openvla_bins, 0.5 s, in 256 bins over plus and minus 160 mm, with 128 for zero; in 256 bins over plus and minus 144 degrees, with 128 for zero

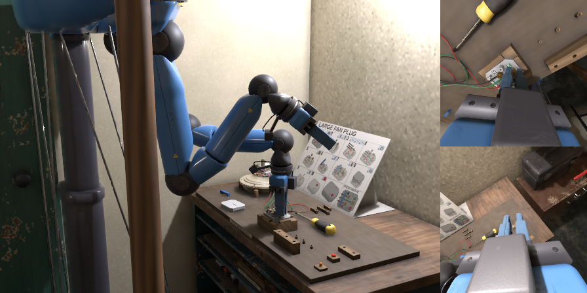R 284 -11 1303, 78 61 14, -1 23 -97, 14. L 192 202 1566, 2 97 23, -41 22 -89, 11. Base. Camera 638, -2 -97 -23

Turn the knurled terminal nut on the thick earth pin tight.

128 128 128 128 128 128 38 128 128 128 129 181 140 18 128 128 128
